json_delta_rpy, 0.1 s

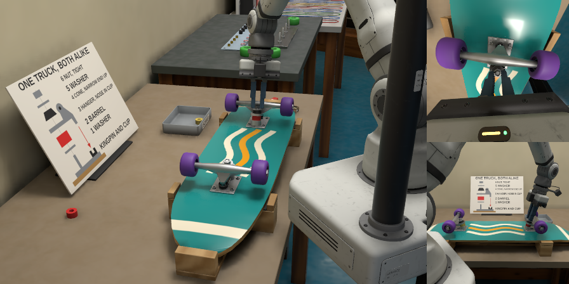R 556 58 957, -19 16 -97, -48 -88 -5, 13. Base. Camera -651 718 1489, 83 -36 -43, -41 -91 -3

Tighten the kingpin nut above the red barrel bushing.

{"arm": {"position": {"x": 0.7, "y": 0.7, "z": 0.1}, "rotation": {"roll": -2.5, "pitch": 1.8, "yaw": -11.6}, "grip": 0.08}}
